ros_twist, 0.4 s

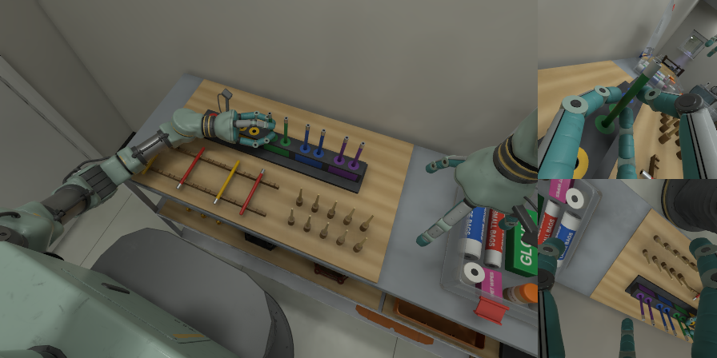R 460 -349 1092, 0 0 -100, -13 99 0, 142, tips 0 -82 147, 71 41 147, -71 41 147. L 596 75 919, 41 -91 -2, -39 -19 90, 21, tips 0 20 146, 14 -8 147, -16 -11 147. Base. Camera 161 -168 1565, 40 24 -89, 45 -89 -4

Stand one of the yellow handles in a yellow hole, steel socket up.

right_twist: {linear: {x: 0.000, y: 0.001, z: 0.000}, angular: {x: 0.00, y: 0.00, z: 0.00}}
right_gripper: {position: 0.142}
right_thumb: {thumb_x: 0.000, thumb_y: 0.000, thumb_z: 0.000}
right_index: {index_x: 0.000, index_y: 0.000, index_z: 0.000}
right_middle: {middle_x: 0.000, middle_y: 0.000, middle_z: 0.000}
left_twist: {linear: {x: -0.083, y: 0.079, z: 0.044}, angular: {x: 1.05, y: -0.48, z: -0.51}}
left_gripper: {position: 0.040}
left_thumb: {thumb_x: 0.000, thumb_y: 0.014, thumb_z: -0.001}
left_index: {index_x: 0.020, index_y: -0.013, index_z: -0.001}
left_middle: {middle_x: -0.017, middle_y: -0.004, middle_z: 0.000}
cmd_vel: {linear: {x: 0.000, y: 0.000}, angular: {z: 0.000}}
